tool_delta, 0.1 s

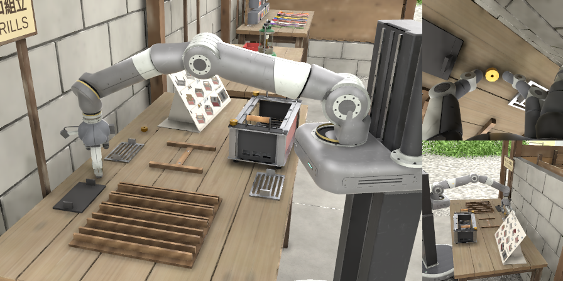R -373 699 1319, -1 100 7, -24 -7 97, 39, tips 0 -32 175, 30 125 157, 0 30 178, -30 122 159. Base. Camera 724, 0 41 91, 100 -1 0

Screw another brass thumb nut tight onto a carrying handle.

R500500502500500500501t500500500i500500500m500500500r500503497
